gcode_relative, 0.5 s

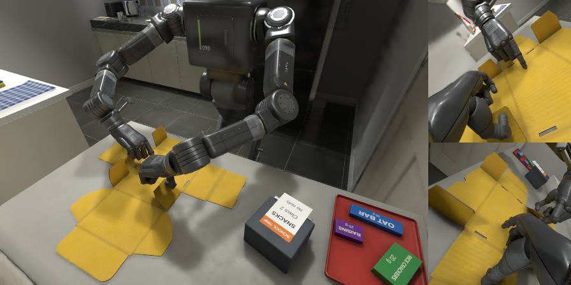R 472 -95 12, 1 1 -100, -4 100 1, 72, tips 15 -13 123, 15 105 124, 6 44 74, -10 40 66, -21 39 60. L 550 55 38, 1 -21 -98, -5 98 -21, 27, tips 16 -18 106, 16 -77 108, 6 -44 74, -10 -40 66, -22 -39 60. Base. Camera 860 434 537, -68 -39 -62, -48 88 -3

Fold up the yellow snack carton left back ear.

T1 G91 G1 X-0.4 Y-0.1 Z0.2 A0.0 B0.0 C0.0 S57.7
T2 G91 G1 X0.1 Y-10.2 Z-26.3 A0.0 B0.0 C0.0 S28.2
T2 M100 (thumb) 0.1 1.6 0.1
M100 (base) 0.0 0.1 0.0
